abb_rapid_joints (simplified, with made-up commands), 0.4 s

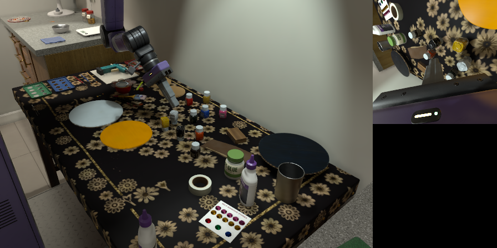R joints 106 -35 -4 143 15 -72 65, 327 -307 113, 15 -62 -77, -14 76 -64, 0. Torso joints 425. Camera -251 -1070 618, 54 65 -53, 77 -64 0
MoveAbsJ [105.9,-34.9,-4.0,142.7,15.2,-72.1,65.5], v10, fine, tool0;
g_MoveTo 0.0;
Set_torso [425.5];

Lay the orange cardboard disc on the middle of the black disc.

MoveAbsJ [103.9,-49.2,7.3,145.9,26.0,-65.8,55.4], v300, fine, tool0;
